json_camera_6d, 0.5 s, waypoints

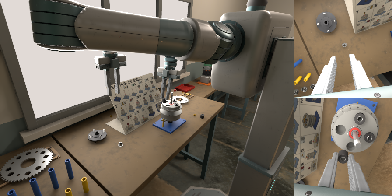R 105 -6 971, -14 96 23, 81 24 -54, 23. L -157 -29 771, 0 92 40, 78 -25 57, 32. Base. Camera 579, 1 -92 -40
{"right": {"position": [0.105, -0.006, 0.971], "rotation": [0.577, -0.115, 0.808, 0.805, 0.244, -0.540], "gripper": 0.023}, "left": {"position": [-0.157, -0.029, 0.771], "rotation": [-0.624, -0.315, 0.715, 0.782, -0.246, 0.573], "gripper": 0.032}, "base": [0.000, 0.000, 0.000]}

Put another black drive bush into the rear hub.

{"right": {"position": [0.110, -0.009, 0.975], "rotation": [0.578, -0.119, 0.807, 0.806, 0.241, -0.541], "gripper": 0.014}, "left": {"position": [-0.158, -0.028, 0.771], "rotation": [-0.624, -0.315, 0.715, 0.781, -0.246, 0.574], "gripper": 0.032}, "base": [0.000, 0.000, 0.000]}
